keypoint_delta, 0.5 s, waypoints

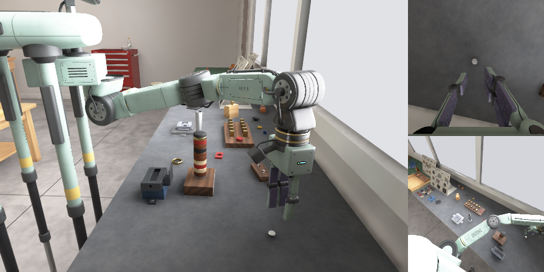R 168 342 485, 0 100 0, -24 0 97, 36. Base. Camera 417, 0 36 93, 100 0 0

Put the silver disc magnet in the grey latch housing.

R487544493498500509503500492 B500500500
